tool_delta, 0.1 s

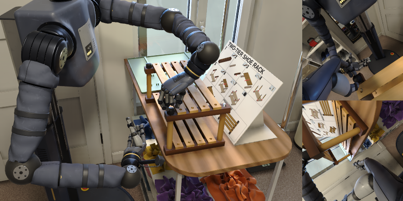R -64 677 882, -20 -56 80, 32 74 60, 96, tips 15 -12 123, 21 106 124, 4 106 125, -13 107 122, -28 104 102. L 68 590 873, 0 100 1, 98 0 20, 20, tips 15 -29 124, 23 -63 124, 7 -65 125, -10 -40 66, -21 -39 59. Base. Camera 806, 0 55 84, 100 1 0

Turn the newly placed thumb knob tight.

R500500500t500500500i500500500m500500500r500500500l500500500 L502500501500500454511t500505500i500493501m500495500r500500500l500500501 B500500500
